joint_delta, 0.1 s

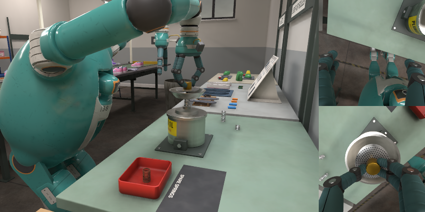R joints 120 54 -70 105 107 -96 -131, 450 -73 215, 0 0 -100, -87 -50 0, 17, tips 0 -17 144, 12 18 146, -12 16 146. L joints 146 73 -94 129 -56 81 -9, 340 135 238, -1 0 -100, 0 -100 0, 126, tips 0 75 146, 12 -74 146, -12 -74 146. Torso joints 413. Base. Camera 440 -880 333, -10 97 -24, 99 11 -1

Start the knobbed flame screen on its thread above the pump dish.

R497500499502497502501486t500527486i500478491m500478490 Lt500500500i500500500m500501500
